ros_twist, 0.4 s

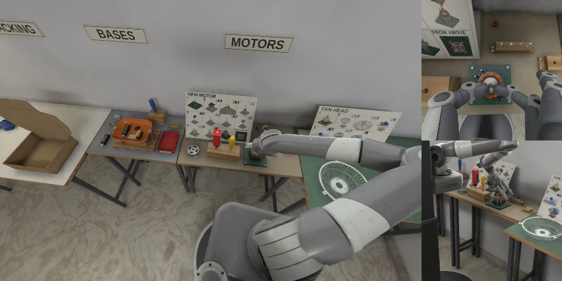R 548 33 101, 44 2 -90, 7 -100 1, 7, tips 0 -18 158, 30 100 174, 0 13 160, -30 100 174. Base. Camera 9 175 909, 54 14 -83, 26 -97 0

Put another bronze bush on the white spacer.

twist: {linear: {x: -0.002, y: 0.000, z: -0.038}, angular: {x: 0.00, y: 0.00, z: 0.00}}
gripper: {position: 0.000}
thumb: {thumb_x: 0.000, thumb_y: 0.000, thumb_z: 0.000}
index: {index_x: 0.000, index_y: 0.000, index_z: 0.000}
middle: {middle_x: 0.000, middle_y: 0.000, middle_z: 0.000}
ring: {ring_x: 0.000, ring_y: 0.000, ring_z: 0.000}
cmd_vel: {linear: {x: 0.000, y: 0.000}, angular: {z: 0.000}}
